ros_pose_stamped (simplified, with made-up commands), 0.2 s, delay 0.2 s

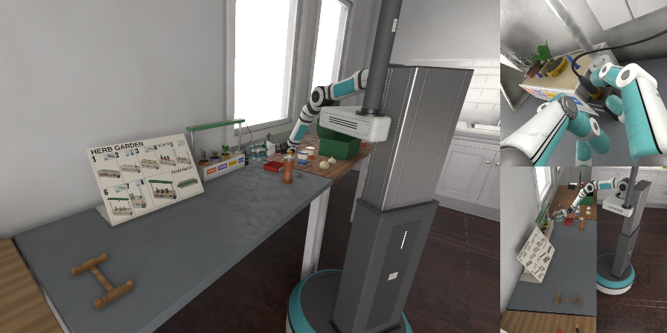R 719 283 94, 31 94 -12, -4 -11 -99, 52, tips 0 28 100, 25 -8 147, 22 29 147, -22 30 147, -25 -8 147. Base. Camera -679 843 547, 87 -35 -35, -36 -93 4
pose: {position: {x: 0.7187, y: 0.2830, z: 0.0939}, orientation: {x: -0.739, y: 0.118, z: -0.104, w: 0.655}}
gripper: {position: 0.0516}
thumb: {thumb_x: 0.0000, thumb_y: 0.0279, thumb_z: 0.1004}
index: {index_x: 0.0252, index_y: -0.0084, index_z: 0.1467}
middle: {middle_x: 0.0217, middle_y: 0.0294, middle_z: 0.1469}
ring: {ring_x: -0.0220, ring_y: 0.0298, ring_z: 0.1469}
little: {little_x: -0.0247, little_y: -0.0084, little_z: 0.1465}
base: {forward: 0.0000, left: 0.0000, turn_left: 0.000}

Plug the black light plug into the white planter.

pose: {position: {x: 0.7064, y: 0.2445, z: 0.1114}, orientation: {x: -0.767, y: 0.121, z: -0.098, w: 0.622}}
gripper: {position: 0.0512}
thumb: {thumb_x: 0.0000, thumb_y: 0.0273, thumb_z: 0.0997}
index: {index_x: 0.0246, index_y: -0.0086, index_z: 0.1472}
middle: {middle_x: 0.0210, middle_y: 0.0291, middle_z: 0.1477}
ring: {ring_x: -0.0223, ring_y: 0.0295, ring_z: 0.1469}
little: {little_x: -0.0249, little_y: -0.0083, little_z: 0.1465}
